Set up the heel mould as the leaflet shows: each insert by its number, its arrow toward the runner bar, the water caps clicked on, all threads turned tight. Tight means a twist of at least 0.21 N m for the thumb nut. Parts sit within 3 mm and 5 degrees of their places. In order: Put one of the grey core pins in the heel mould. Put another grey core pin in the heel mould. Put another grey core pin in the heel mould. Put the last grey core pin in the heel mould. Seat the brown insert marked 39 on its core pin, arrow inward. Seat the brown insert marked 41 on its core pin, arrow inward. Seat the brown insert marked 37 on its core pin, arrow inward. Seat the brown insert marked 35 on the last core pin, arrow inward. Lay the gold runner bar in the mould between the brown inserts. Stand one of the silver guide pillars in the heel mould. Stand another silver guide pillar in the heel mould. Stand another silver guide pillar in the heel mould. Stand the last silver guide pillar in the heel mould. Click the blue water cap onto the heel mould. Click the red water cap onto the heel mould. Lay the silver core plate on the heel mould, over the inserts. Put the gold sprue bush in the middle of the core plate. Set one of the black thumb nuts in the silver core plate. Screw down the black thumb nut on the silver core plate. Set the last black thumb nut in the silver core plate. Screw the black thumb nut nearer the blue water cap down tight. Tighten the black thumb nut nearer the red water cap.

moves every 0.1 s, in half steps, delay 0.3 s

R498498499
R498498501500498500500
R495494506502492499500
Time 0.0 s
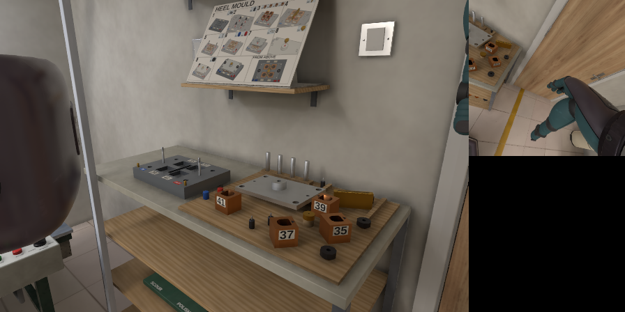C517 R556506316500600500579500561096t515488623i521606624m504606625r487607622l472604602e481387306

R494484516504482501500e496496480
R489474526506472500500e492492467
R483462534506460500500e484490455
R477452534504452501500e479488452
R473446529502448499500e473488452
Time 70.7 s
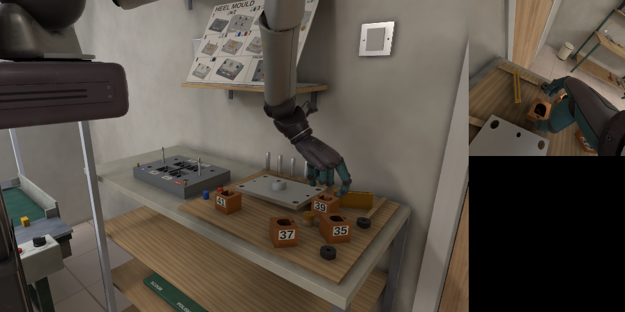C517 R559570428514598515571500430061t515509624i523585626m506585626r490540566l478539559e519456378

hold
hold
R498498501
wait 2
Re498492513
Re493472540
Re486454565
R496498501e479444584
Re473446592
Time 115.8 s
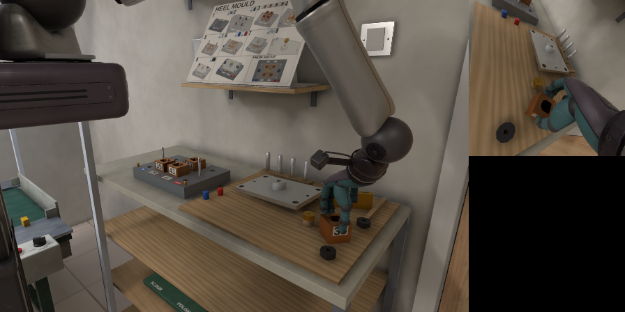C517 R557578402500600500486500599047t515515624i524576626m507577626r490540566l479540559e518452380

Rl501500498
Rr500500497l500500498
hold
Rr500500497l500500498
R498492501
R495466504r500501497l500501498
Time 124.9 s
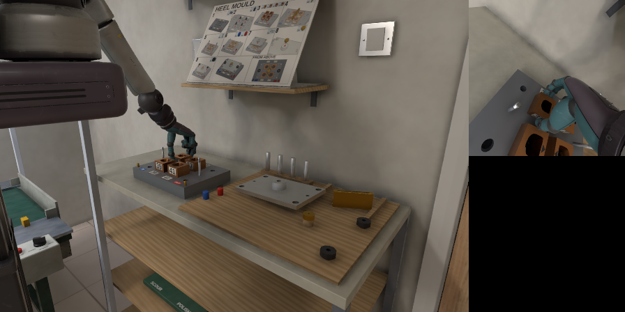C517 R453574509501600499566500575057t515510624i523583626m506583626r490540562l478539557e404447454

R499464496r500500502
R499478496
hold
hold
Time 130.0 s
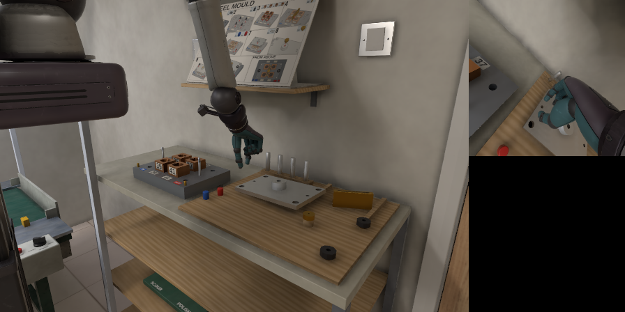C517 R511570475502600499553500585010t516529624i516564625m506543574r490540565l479539559e478433439

R619498429502480499500e611534321
R599498439500484500500t500498500e594546319
R577496452500488500500e571548339
R561494465501492498500e547544377
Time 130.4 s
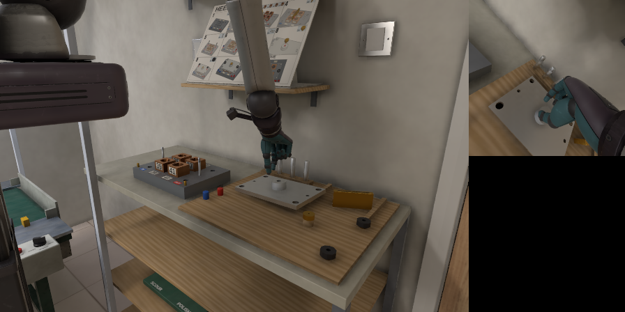C517 R531570464500600499544500590013t515527624i516566625m506543574r490540566l478539560e500435418

R552494472501494498500e521524444
R546496474501494498500e502506499
R544498474500492500500e492496536
R564498462500488500500e490502551
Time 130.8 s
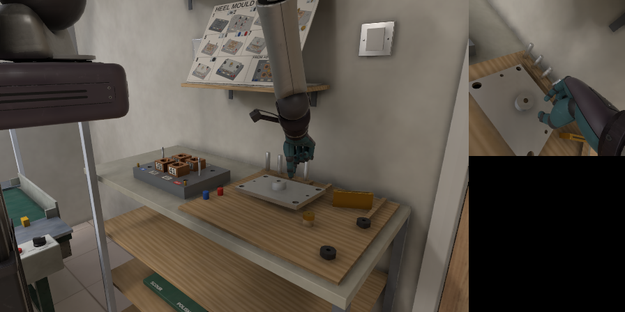C517 R544570457500600500538500593014t515526624i516567626m506543574r490540566l478539560e513442393

R591498448500484500500e495518545
R612496433500480500500e503538532
R619496429501480502500e510556520
R611496431499480502500e516566504
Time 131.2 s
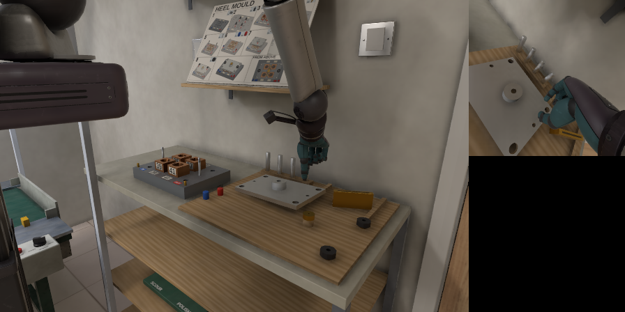C517 R553570452501600500533499594014t515526624i516567626m506543574r490540566l478539560e513442394

R595496442498482501500
R570500456
R547504469500492500500
R524508482
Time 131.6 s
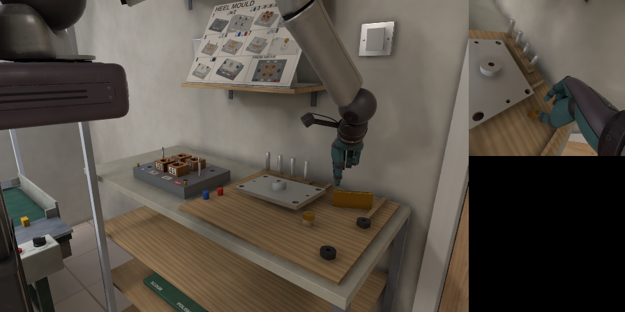C517 R572569442500600500523500597014t515526624i516567626m506543574r490540566l478539560e514450398

R512508492
R503508497
hold
hold
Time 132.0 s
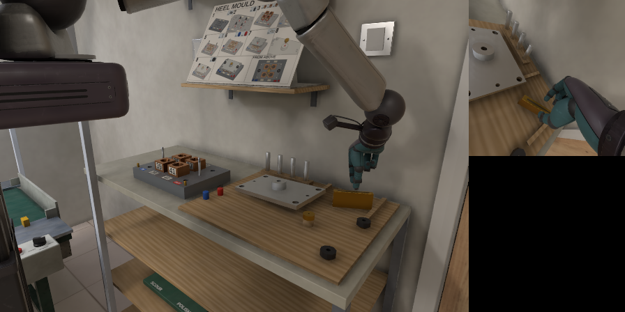C517 R580570437499600500518500598014t515526624i516567626m506543574r490540566l478539560e516458397

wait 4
R497500503
R495500504
hold
hold
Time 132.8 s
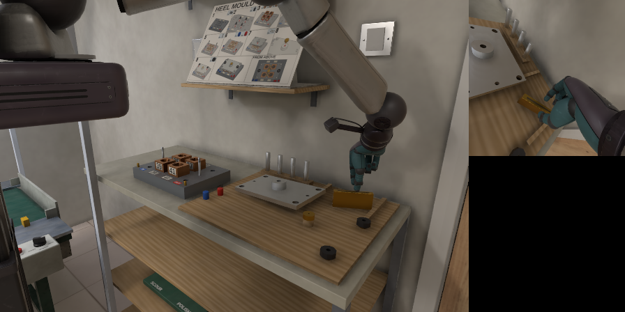C517 R581571437500600500518500598014t515526624i516567626m506543574r490540566l478539560e516459396

hold
R497514497
R495532497
R495540497
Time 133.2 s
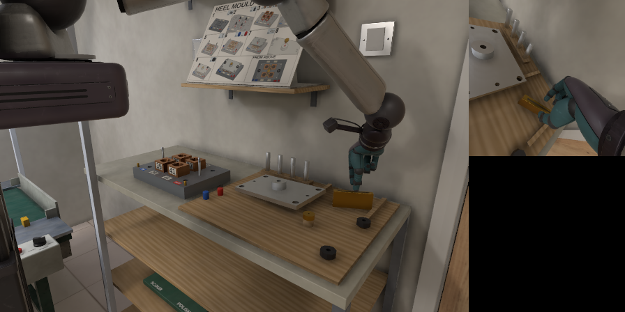C517 R580572438500600500518500598014t515526624i516567626m506543574r490540566l478539560e516459397

R496534499
R498522499
hold
hold
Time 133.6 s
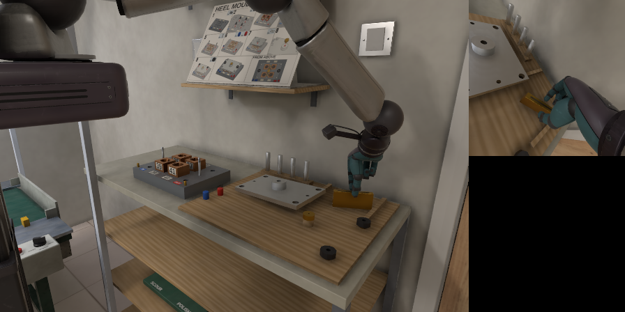C517 R580576437500600500518500598014t515526624i516567626m506543574r490540566l478539560e517463397

hold
hold
Rt500505500i500495500
hold
Rt500505500i500494500
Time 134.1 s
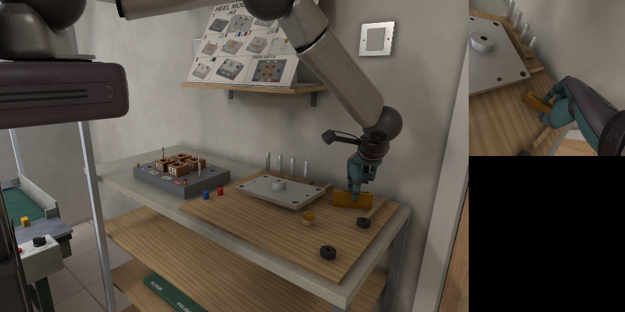C517 R580578437500600500518500598014t515526624i516567626m506543574r490540566l478539560e517465397

Rt500504500
Rt500503500i500499499
Rt500504500
Rt500504500
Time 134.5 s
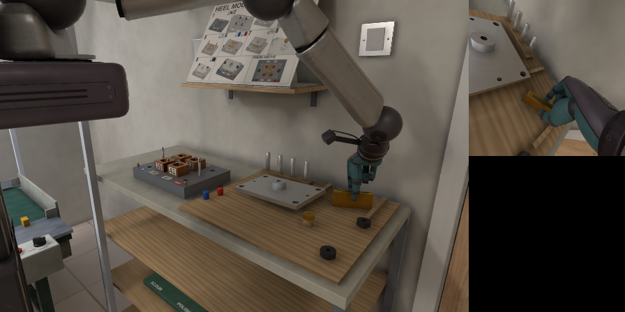C517 R580578437500600500518500598007t515531624i515563626m506543574r490540566l478539560e517465397

Rt500504500
Rt500504500i500501500
Rt500504500
R498498499t500500499i500499500
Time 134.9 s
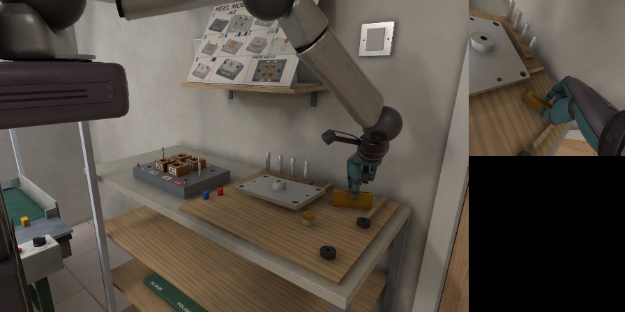C517 R580578437500600500518500598003t515535624i515564625m506544574r490540566l478539560e517465397

Rt501507497i501491498m500500499r500500499l501500499
Rt501515494i502483495m500500497r500500497l501500497
Rt502520492i503480492
Ri503481493m500500497r500500497
Rm500500497r500500497l501501497
Rm500500497
Rm500500497r500500497
Rm500500497r500501497l500500498
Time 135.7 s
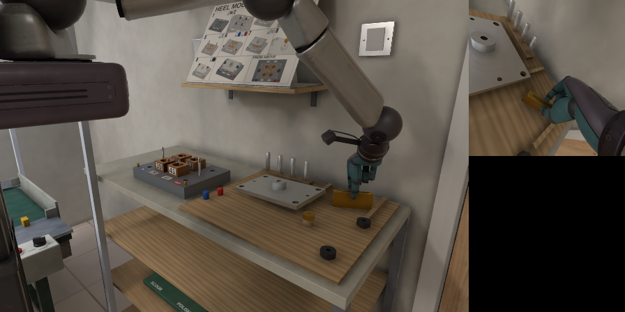C517 R580578437500600500518500598000t515539623i515562625m506544571r490540563l479539557e517465397

hold
Rm500500497r500501498l500500498
R494482500
R487454504m500500497r500501498l500501498
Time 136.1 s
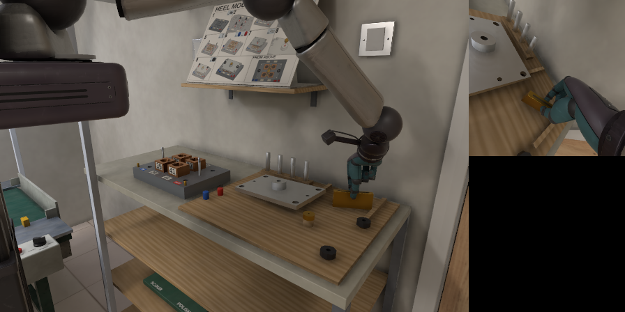C517 R580578437500600500518500598000t515539623i515562625m507544567r490540559l479540554e517465397

R465432515499498498500e490418503
R432428531501496498500
R399438545501492498500i503481493m500501499r499501499l500501499
R378454553502492499500
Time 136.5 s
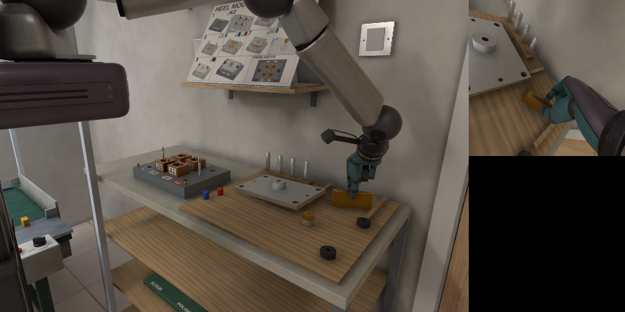C517 R579577437499600500518500598000t515539624i515562625m507544564r490541557l479540552e517463397

R369462558500490500500
R365470557500490500500e476430503
R365472557500488500500e478440496
R364472555502488499500e483450491
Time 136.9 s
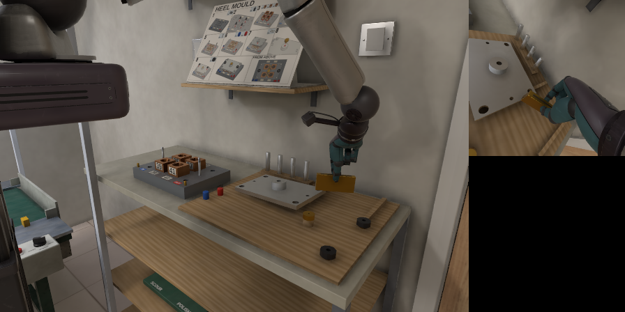C517 R567567443501600501515499599000t515539624i515562625m507545563r490542556l478542551e513447397

R367470557502484499500e483458493
R365470559502482499500e486466496
R367472559504478499500e489474497
R365472559504476499500e491480498
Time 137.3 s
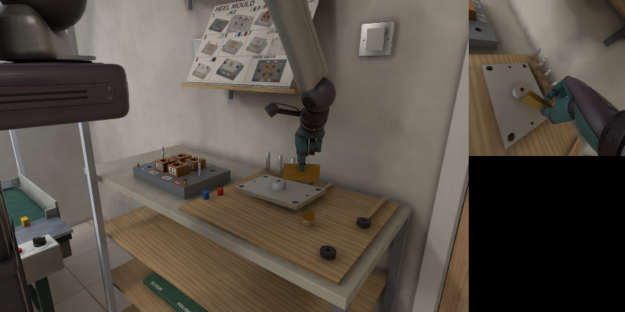C517 R545563452501600501509499600000t515539624i515562625m507545562r490542556l478542551e510436397

R367472559503472497500
R367472559503468497500
R367472559506464498500
R368472560506460498500e488496531
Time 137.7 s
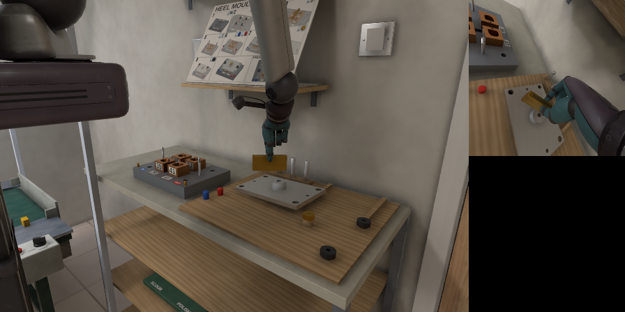C517 R524559462502600503498497600000t515539624i515562625m507545562r490542556l478542551e508431395

R368472560508456498500e482494543
R370472560508454498500e474492558
R370472562508450498500
R368472562508448500500
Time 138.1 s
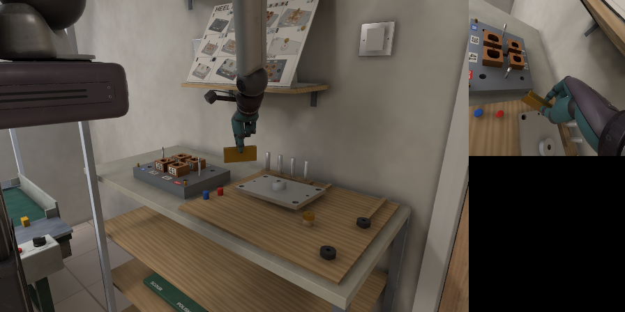C517 R503556471503600505479495598000t515539624i515562625m507545562r490542556l478542551e506429397

R370474562508448500500
R372474561508448500500
R381484556508450500500e450500578
R393502549509456502500e463518572
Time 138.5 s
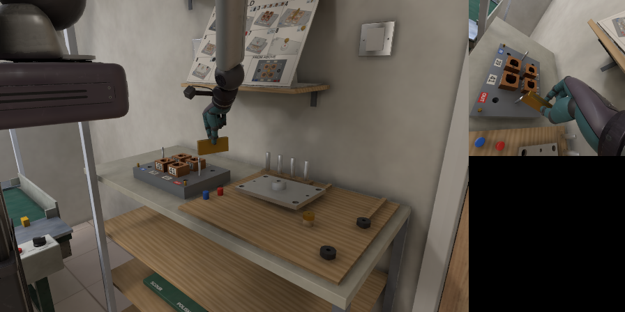C517 R482552481502599510454492588000t515539624i515562625m507545562r490542556l478542551e501427408

R421524536507466502500e482538558
R451544519e499552544
R478548509502490501500e511554528
R492542500e517548514
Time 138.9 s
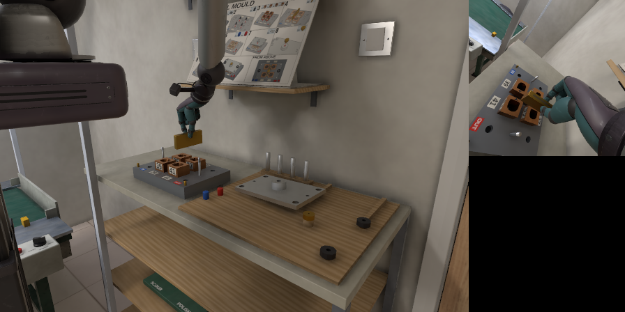C517 R462550491499599514431489572000t515539624i515562625m507545562r490542556l478542551e492426421

R498528499
R497518497
R499508498
R499504496
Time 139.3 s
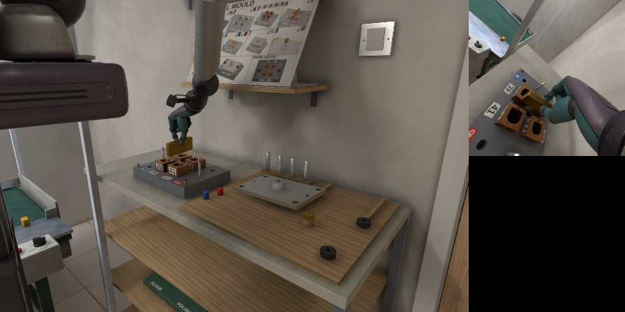C517 R456557494497599516425487565000t515539624i515562625m507545562r490542556l478542551e493434427

hold
hold
hold
hold
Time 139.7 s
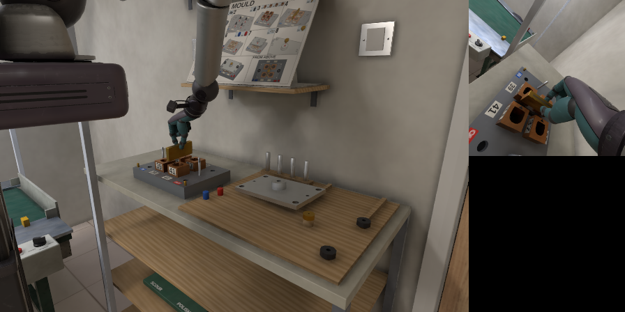C517 R455560494497599516425487565000t515539624i515562625m507545562r490542556l478542551e494437427

Rt501518493r500501500
R501494496
hold
hold
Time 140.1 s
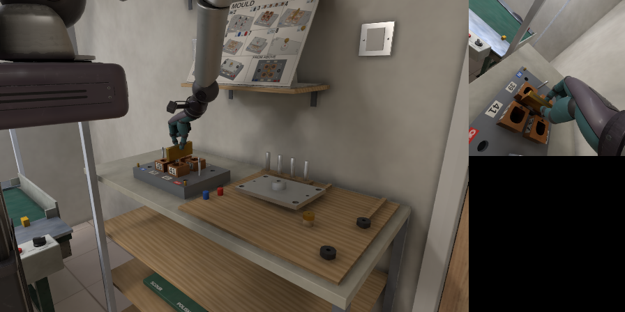C517 R455561494497599516425487565000t515539624i515562625m507545562r490542556l478542551e495437427

R501496496
hold
hold
hold
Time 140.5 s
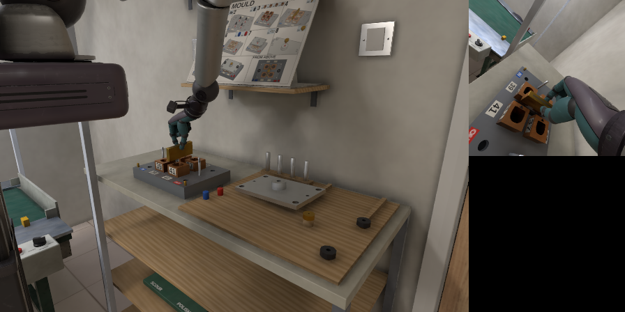C517 R456560494497599516425487565000t515538624i515562625m507545562r490543556l478542550e495437427

hold
R499504496503500495500
R498512494506502492500
R496522495
R497528497
R498532499
R496532499502500499500
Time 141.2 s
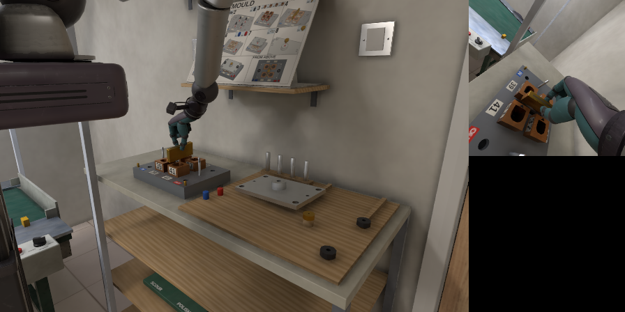C517 R456562494499599517425488565000t515538624i515562625m507545562r490543556l478542550e496439426

R498524499
R497514497
R501506496502496499500
R500500494500494500500
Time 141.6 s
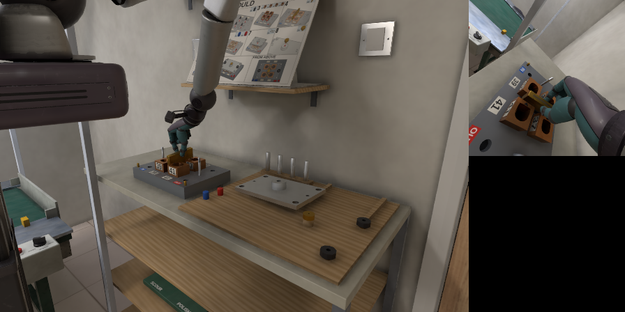C517 R455567494500598518425488565000t515538624i515562625m507545562r490543556l478542550e500446425

R500498494499492498500
R498498494497492497500
R496498495496496495500
R494500495494500493500
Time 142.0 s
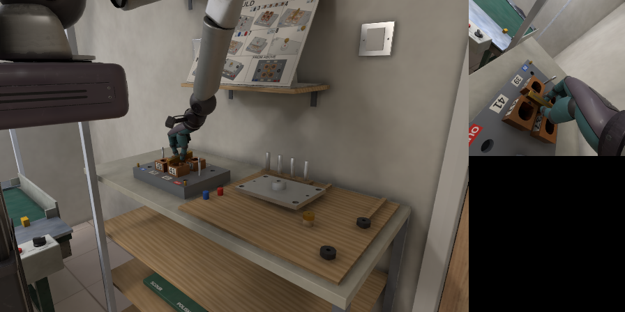C517 R455570494500598519424488564000t515538624i515562625m507545562r490543556l478542550e500448426

R493502498489504493500
R490504501485508492500i503480492
R493504504484508496500
R497504505484506501500
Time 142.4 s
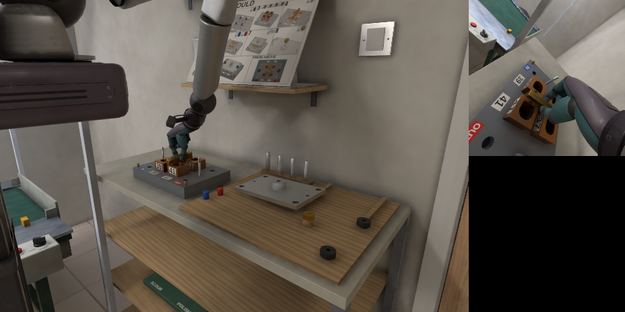C517 R455570493502599517422491562000t515538624i515562625m507545562r490543556l478542550e497446428

R501500504
hold
hold
hold
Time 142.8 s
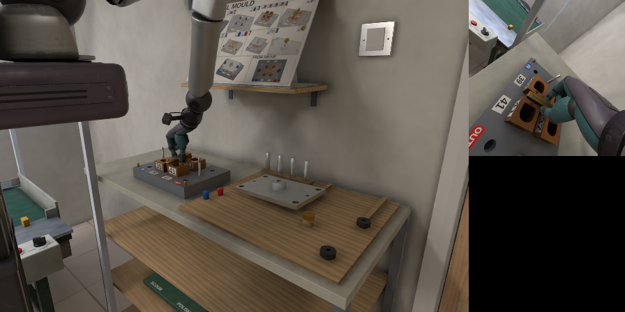C517 R454572494505600508425498566000t515538624i515562625m507545562r490543556l478542550e490443435

hold
R502500499499500502500
R502504501
R502508499497500503500
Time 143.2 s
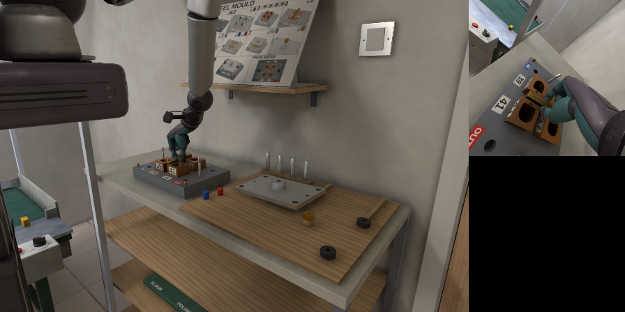C517 R454572494504600506425499566000t515538624i515562625m507545562r490543556l478542550e486441438

R500508500
R501504498
hold
hold
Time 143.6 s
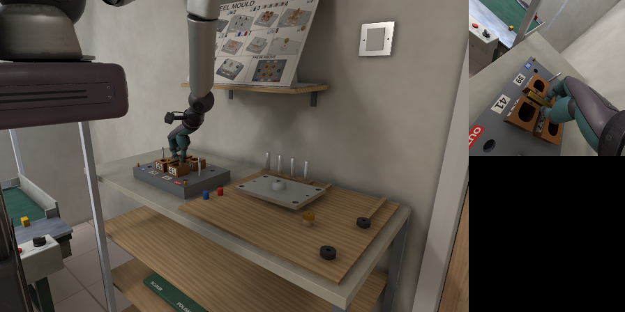C517 R455573495503600504425499566000t515538624i515562625m507545562r490543556l478542550e485442439

hold
R499498498t501509497i502490497
Rt500499500i500499500
Rt500498500i500502500
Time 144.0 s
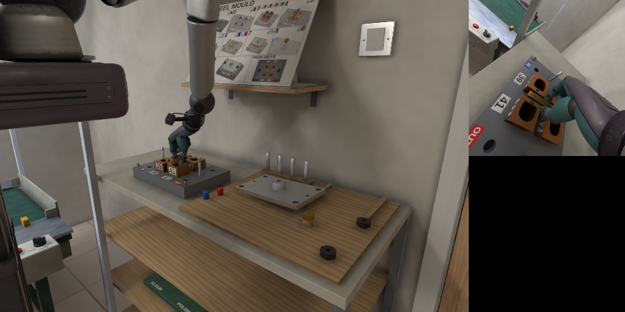C517 R455574495503600504425499566000t515538624i515562625m507545562r490543556l478542550e484443440

Rt500496500i500504500
Rt500496500i500504500
Rt500497500
R499500496t500494500i500499500m500499505r500499502l500499501
Ri500499500m500498507r500498506l501498505
Rm500498508r500499505l500498504
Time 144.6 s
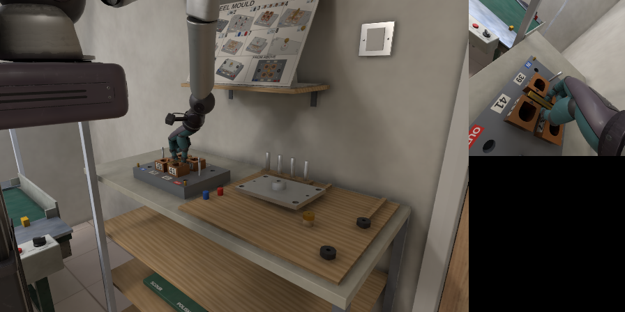C517 R455574495503600504425499566007t515534624i515566625m507545562r490543556l478542550e484443440

Rt500498500m500500503r500499503l501499506
R499488496i500501500m500500502r500498504
R499472496m500500502l501500504
R499458498l500500502
